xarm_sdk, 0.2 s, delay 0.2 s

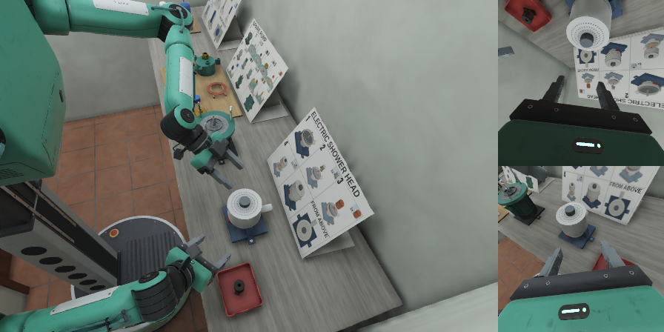R 419 -279 196, 62 53 -58, 65 -76 0, 76. L 516 -111 264, 58 -47 -67, 61 79 -3, 65. Base. Camera 423 -547 915, 18 57 -81, 96 -26 3
right.set_servo_cartesian([419.4, -279.3, 196.4, 179.8, -54.5, 41.0])
right.set_gripper_position(587)
left.set_servo_cartesian([516.4, -111.5, 264.4, -177.0, 48.1, 144.8])
left.set_gripper_position(501)
base.move(0.0, 0.0, 0.0)

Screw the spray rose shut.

finish()
